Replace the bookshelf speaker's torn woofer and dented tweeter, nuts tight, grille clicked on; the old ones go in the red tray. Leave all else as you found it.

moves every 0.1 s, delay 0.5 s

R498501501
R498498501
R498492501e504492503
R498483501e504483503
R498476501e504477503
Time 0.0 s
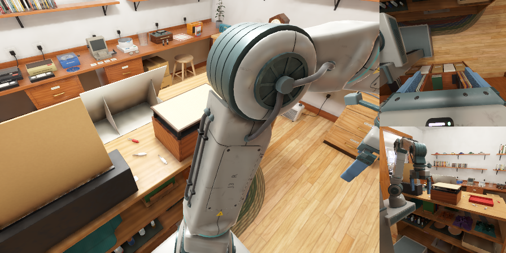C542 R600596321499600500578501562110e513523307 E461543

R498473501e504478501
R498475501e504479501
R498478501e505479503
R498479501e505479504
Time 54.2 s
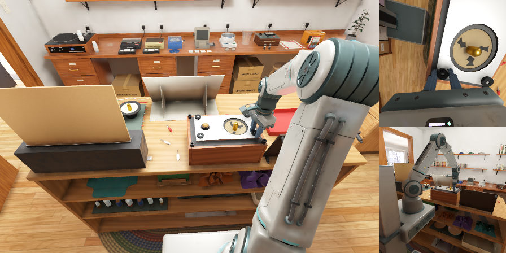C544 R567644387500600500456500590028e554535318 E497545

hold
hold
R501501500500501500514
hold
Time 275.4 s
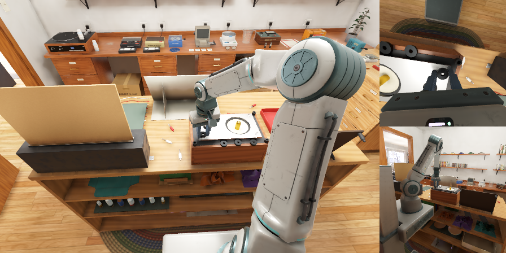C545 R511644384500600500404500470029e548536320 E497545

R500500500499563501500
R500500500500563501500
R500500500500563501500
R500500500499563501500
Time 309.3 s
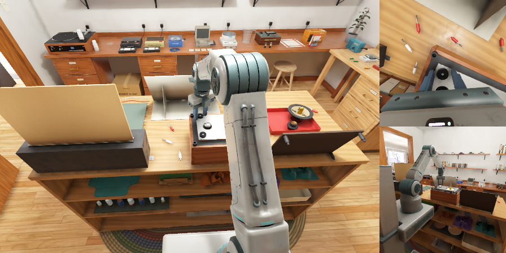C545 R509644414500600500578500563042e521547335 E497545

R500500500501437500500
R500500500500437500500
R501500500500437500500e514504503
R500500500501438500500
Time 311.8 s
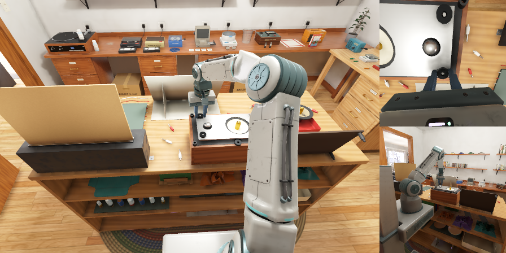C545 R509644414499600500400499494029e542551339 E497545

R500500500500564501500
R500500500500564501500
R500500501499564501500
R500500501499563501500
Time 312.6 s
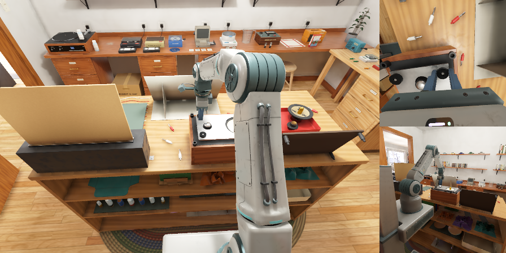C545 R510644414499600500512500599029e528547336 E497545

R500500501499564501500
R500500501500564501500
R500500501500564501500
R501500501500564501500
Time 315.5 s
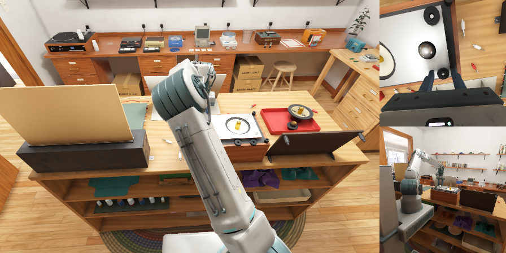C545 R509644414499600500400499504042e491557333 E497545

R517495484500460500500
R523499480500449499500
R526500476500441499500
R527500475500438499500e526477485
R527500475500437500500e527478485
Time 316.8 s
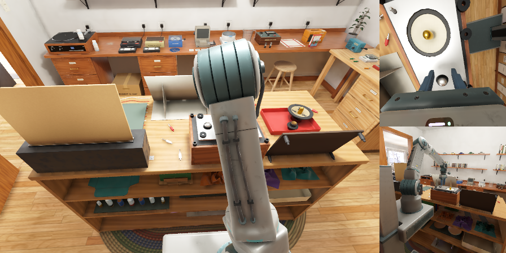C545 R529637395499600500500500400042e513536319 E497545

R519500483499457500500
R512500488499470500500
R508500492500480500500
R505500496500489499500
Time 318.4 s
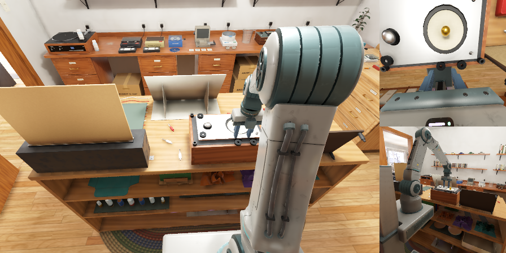C545 R549637376499600500600501505042e532527306 E497545

hold
hold
R501500500500500500460
R501500500500500500460
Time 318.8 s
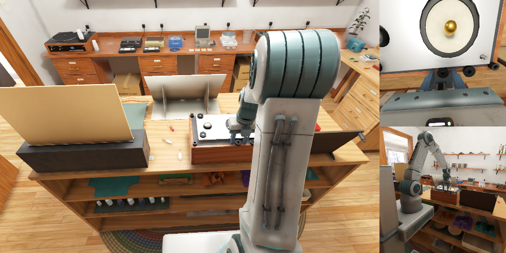C545 R548648376499600500600501504042e531530313 E497545

R500500500500500500472
hold
R500500500
R500500498
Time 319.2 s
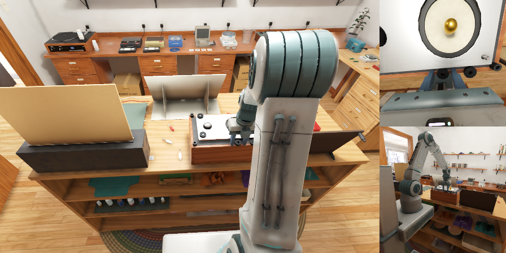C545 R548649376499600500600501504040e531530314 E497545

hold
R500500498
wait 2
R501485500
R501472500500499500500
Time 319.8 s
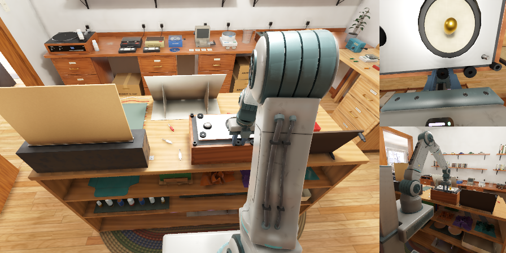C545 R548649376499600500600501504028e531530313 E497545

R502468502500495500500
R503476505500489500500
R505486512500478500500
R508494517500465500500
R512497523500451499500
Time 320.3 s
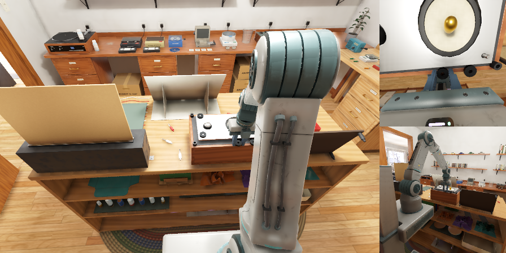C545 R548648375499600500600501504028e531530312 E497545

R514498528500443499500
R515497531500438499500
R515498531500437499500
R515499531501436500500e518514520
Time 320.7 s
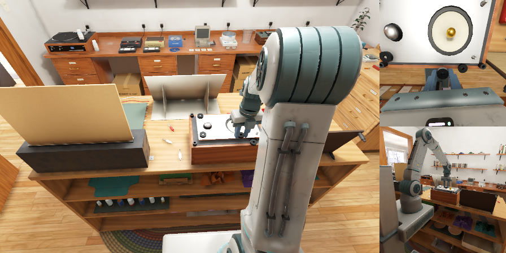C545 R549637378499600500598501520028e532527308 E497545

R515500530501436500500
R515501530501436500500
R515502530501437499500
R515504530501437499500
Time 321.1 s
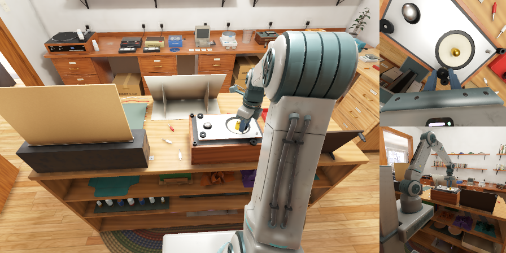C545 R554636388499600500559501581028e538531315 E497545

R514504529501439499500
R512504526501446500500
R510503521500456500500
R507502514500469500500e518515509
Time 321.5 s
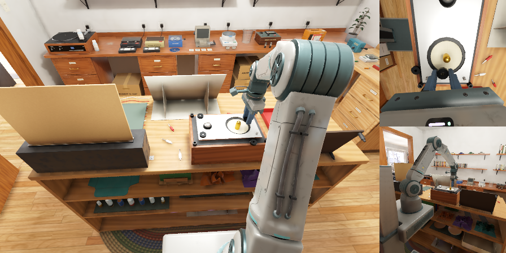C545 R560636400499600500475500597028e546538323 E497545

R505501509501480500500e518511504
R503501505501489500500e517508501
R501501503500494500500e513506500
R500500502500497500500
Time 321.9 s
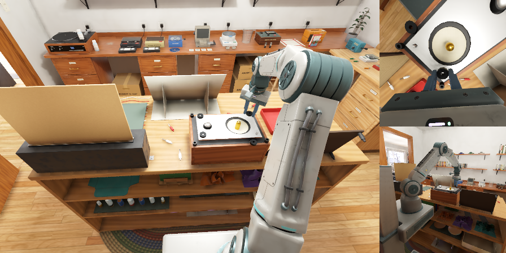C545 R566638411499600500412500548028e556546330 E497545

R500500501500498500500
hold
R500500500e503502500
hold
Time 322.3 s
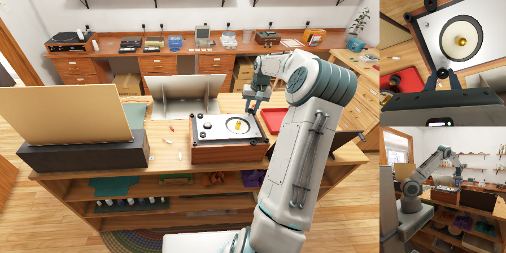C545 R568638416499600500401499517028e563551332 E497545

hold
hold
hold
R500505501
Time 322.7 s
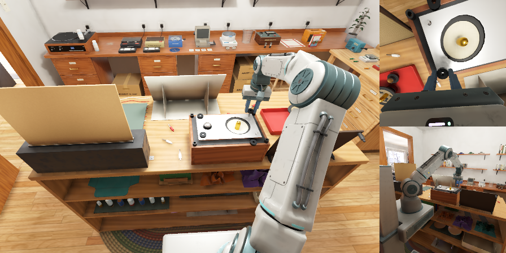C545 R568639416499600500401499513028e565552333 E497545

R500510502e506506503
R500513502e509508503
R501511501e508507502
R500507499
hold
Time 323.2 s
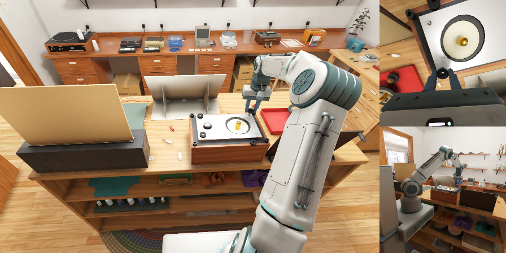C545 R568639416499600500401499513028e565552332 E497545

R500501500
hold
hold
R500501500500524500500
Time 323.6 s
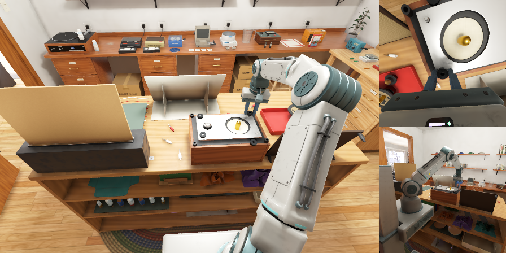C545 R568643417499600500401499513028e568555333 E497545

R500501500500548501500
R500501500500562501500
R500501500500562501500
R500501500500563501500
R499501500500563501500
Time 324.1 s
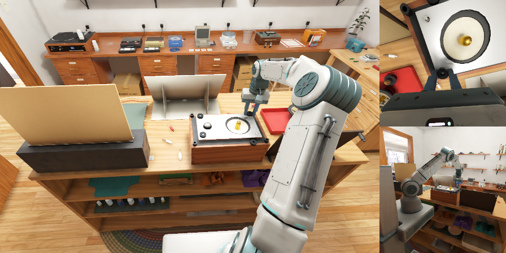C545 R568643417499600500401499513028e568555334 E497545

R499501500500563501500
R499501501500563501500
R499501501500563501500
R499501501500563501500
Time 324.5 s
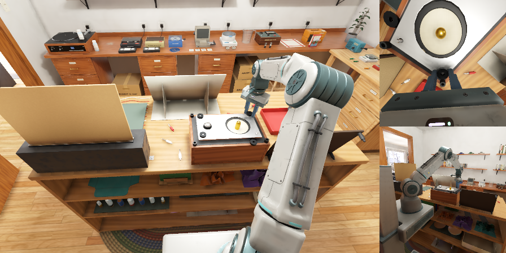C545 R568643417500600500435500576028e563553335 E497545

R499501501500563501500
R499501501500563501500
R500501502500563501500
R500501502500563501500
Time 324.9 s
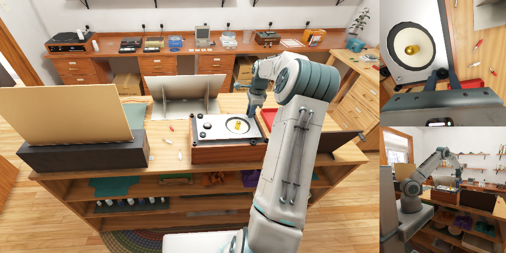C545 R568643417500600500517500599028e556552336 E497545

R500501502500563501500
R500501502501563501500
R500501502501563501500
R500501502501563501500
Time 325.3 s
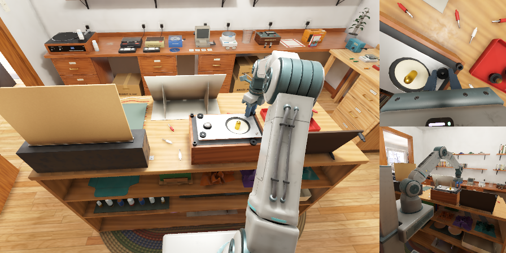C545 R568643416500600500586500551028e550551337 E497545

R501501502501563501500
R501501501501563501500
R501501501501563501500
R501501501501563501500
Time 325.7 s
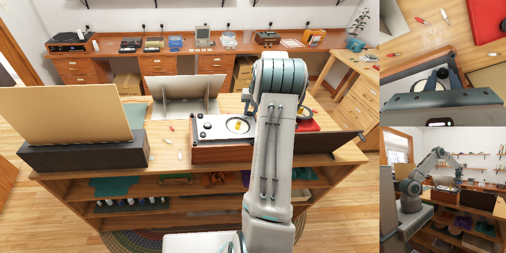C545 R568643416500600499595500467028e543551339 E497545

R501501501501563501500
R501501500501563500500
R501501500500563500500
R501501500500563500500
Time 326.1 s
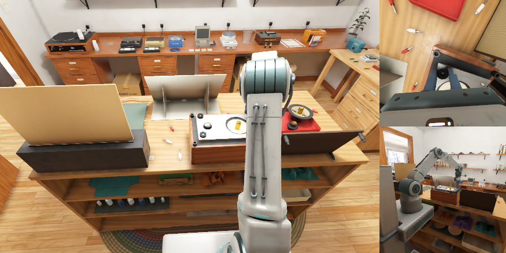C545 R568643416500600499536499407028e537553341 E497545

R501501500500563500500
R501501499500563501500
R501501499500563501500
R500501499500559500500
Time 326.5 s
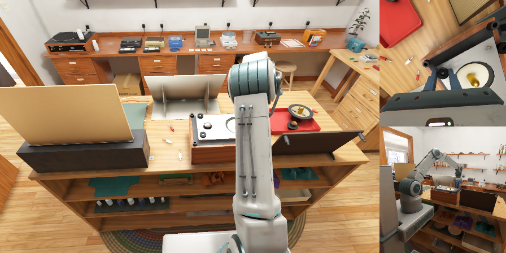C545 R568643417499600500452499412028e531555343 E497545

R500501499500539500500
hold
hold
hold
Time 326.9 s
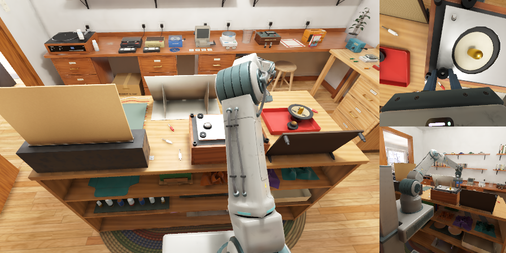C545 R568643417499600500402499480028e525558345 E497545

R500501499500500500516
hold
hold
hold
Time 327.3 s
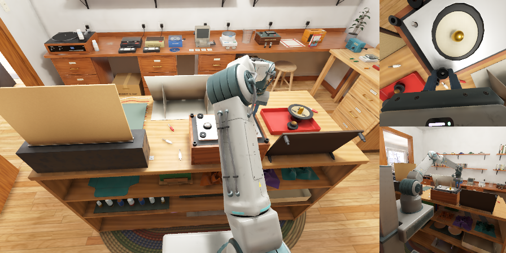C545 R568644417500600500406500535028e521560346 E497545

R500500500500487500500
R500500500500464500500
R501500500500445500500
R501499500500438500500
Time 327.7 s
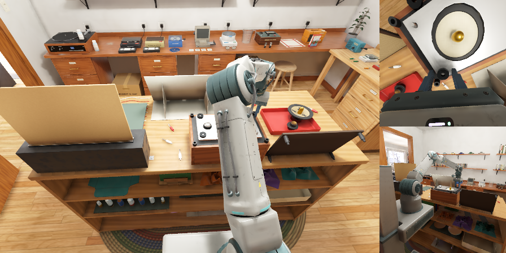C545 R568644417500600500407500536044e521560346 E497545

R500499501500437499500
R499500501500437499500e512494496
R500500500500437500500
R501500499500437500500
